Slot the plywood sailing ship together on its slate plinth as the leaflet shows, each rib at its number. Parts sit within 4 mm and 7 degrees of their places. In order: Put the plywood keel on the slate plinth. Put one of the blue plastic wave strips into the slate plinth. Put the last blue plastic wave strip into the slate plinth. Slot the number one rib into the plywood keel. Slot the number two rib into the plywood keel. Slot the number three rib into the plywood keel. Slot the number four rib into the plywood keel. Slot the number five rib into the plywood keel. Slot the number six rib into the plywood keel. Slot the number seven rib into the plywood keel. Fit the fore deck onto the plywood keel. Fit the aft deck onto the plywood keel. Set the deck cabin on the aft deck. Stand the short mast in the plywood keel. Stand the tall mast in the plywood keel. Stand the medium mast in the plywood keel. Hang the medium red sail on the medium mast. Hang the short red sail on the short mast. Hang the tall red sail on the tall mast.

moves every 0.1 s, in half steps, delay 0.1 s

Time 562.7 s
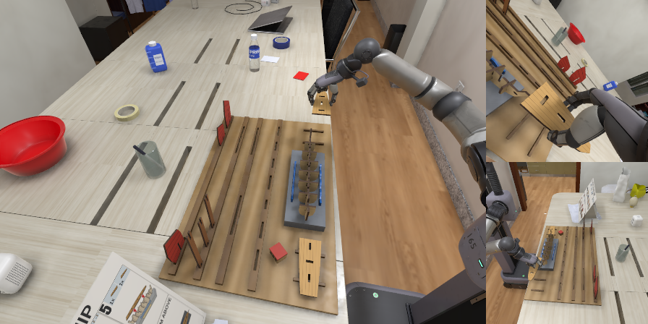C547 R561628438501600500403501524046t513510604i520569605m505568605r492536547e645615406

R464514398t501514499
R458538379
R455554367
R453560361499500498500t501517497i500491499m500492498
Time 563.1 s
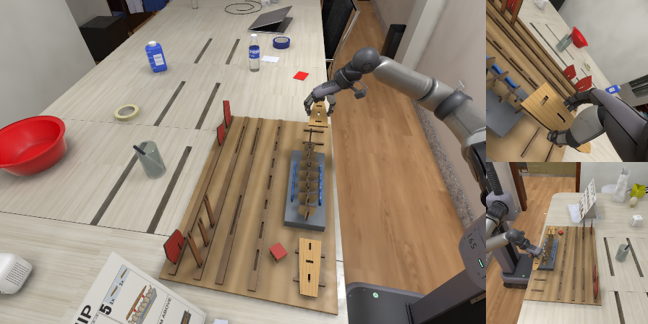C547 R555630422501600500403501524047t513510605i520570606m505569605r492536547e645614406

R457562371t501519497m500491498
R461560386t501520497i499490499
R473556414t501519497i499491499
R482552442t501517497
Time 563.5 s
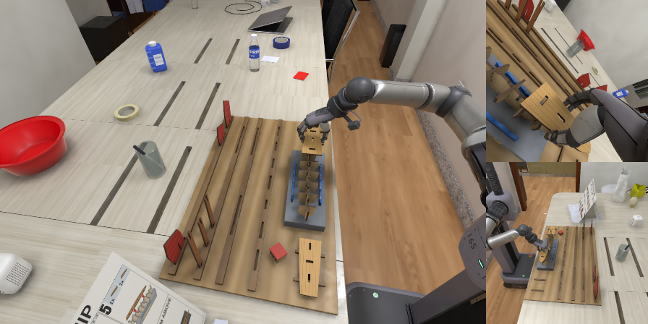C547 R548640401502600500403502524046t513510605i520569605m506568605r492536547e643611407

R491536467
Rt501516498i499492499m499492498
Rt501515498i500493499m499493498
Rm500493499
